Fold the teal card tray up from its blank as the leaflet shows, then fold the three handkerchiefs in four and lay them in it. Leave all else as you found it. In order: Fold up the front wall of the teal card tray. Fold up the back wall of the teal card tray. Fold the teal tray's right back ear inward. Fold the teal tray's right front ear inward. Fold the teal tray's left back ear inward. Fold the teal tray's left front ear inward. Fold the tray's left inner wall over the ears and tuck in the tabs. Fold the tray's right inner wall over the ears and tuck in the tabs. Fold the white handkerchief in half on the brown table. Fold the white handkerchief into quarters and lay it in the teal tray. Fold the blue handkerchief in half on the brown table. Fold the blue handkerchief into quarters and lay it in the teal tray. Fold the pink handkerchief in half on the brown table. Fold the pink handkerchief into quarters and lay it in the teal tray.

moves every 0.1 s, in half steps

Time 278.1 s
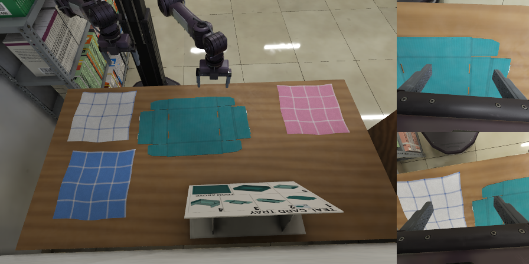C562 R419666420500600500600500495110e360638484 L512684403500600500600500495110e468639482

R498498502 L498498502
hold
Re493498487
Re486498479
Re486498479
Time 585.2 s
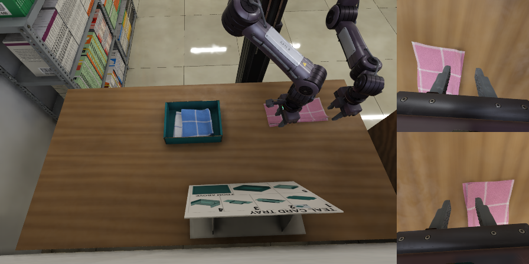C562 R583702368499599510487490599044e528597396 L641702375498600510513510401044e647646460

R513498491500476498500 L485500534496476500500
R517498490500470498505 L482500540496470500505
R519498490498468498500 L480500540496468500500
R521498490498468498500 L477500538496468500508
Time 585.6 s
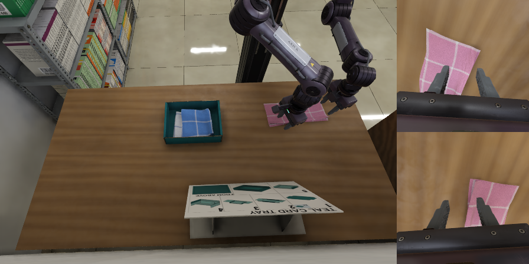C562 R587702365498600509465491593049e534596395 L637702384496600506534507406052e646648470

R523500492500470498500 L477500536496468500500
R524500494500470496504 L477500534496468500500
R524500498498468496500 L475500531496468500500
R524500500498468498500 L473502529496468500504
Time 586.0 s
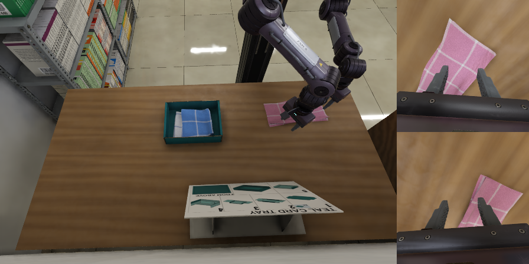C562 R592703364498600508444492582053e540595394 L631702390495600501557504418056e646649479

R524500502498468498500 L472502527496468500500
R524502504498468498504 L474502525494470501500
R525502508500470498500 L474502523494470501500
R525502510500470498500 L474504521496468500504
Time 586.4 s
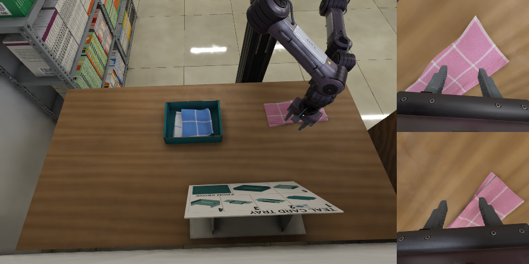C562 R598703364498600507425494566057e546595394 L626703395495600496575501434060e648649486

R523504510498468496500 L473504517496468500500
R523504512498468496505 L473504517496468500500
R521504514500468498500 L475504514496468500500
R522504516500468498500 L475506512494470501504
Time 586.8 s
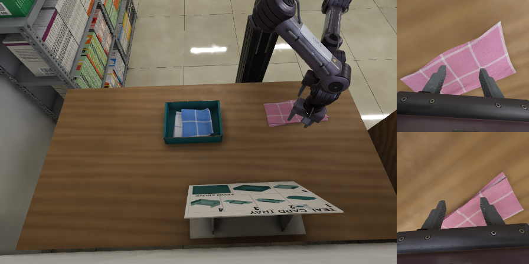C562 R603704367498600506411496546062e551594395 L620704399496600492589500454064e652649488

R522504518498470496500 L477506510494470501500
R522506520498470496504 L477506508496468502500
R520506522500468498500 L478506506496468500500
R518506522500468498500e522494504 L478506506496468500504
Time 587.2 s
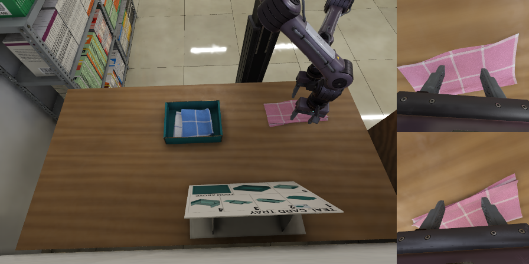C562 R608706370499600505403498526066e554594396 L616706400498599488597499474064e654649488

R516506523500468498500 L480506504494468501500
R514506525498470498503 L482508504494470501500
R513506527498472498500 L486508501496472500500
R510506523500474498500 L488504501496474500500
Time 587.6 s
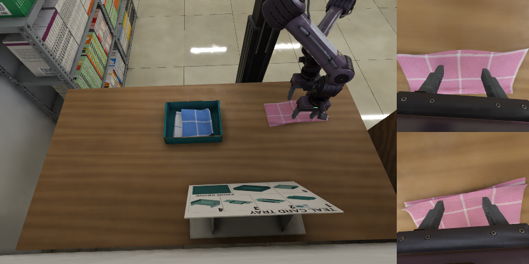C562 R612708376499600504400499500069e557593396 L612708400501599484600499500068e656649486

R506504518500480498500 L490504501498480500500
R503504514500486498500 L492502501498486500503
hold
hold
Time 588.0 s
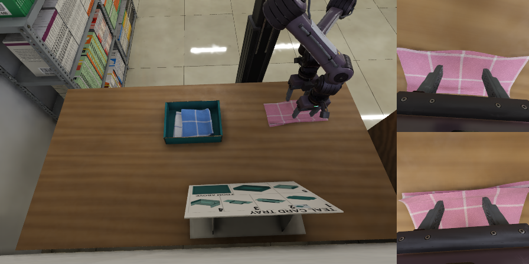C562 R612709378500600504400501491069e557593396 L610709400502598483600499509071e656649484

L500500502
hold
R498498502
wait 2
R498510502 L498510502e482502504
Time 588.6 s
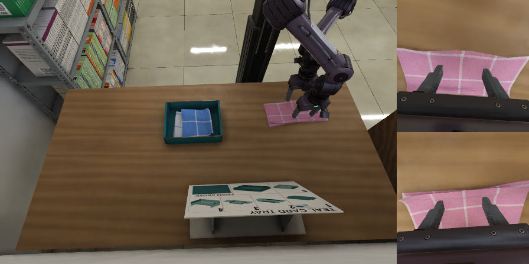C562 R612709378500600504400501491069e557593396 L610709400502599483600499509071e656649484

R498520502 L496520502
R496524504 L496524504
R496524504498500500500 L498522502
R496524504 L498522502
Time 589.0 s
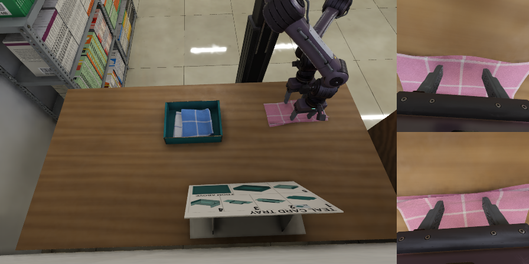C562 R612715378500600504400500491069e559596397 L610714400502599483600499509071e652649486

R498522502 L496522504500500502500
R498512502 L496514504
hold
hold
hold
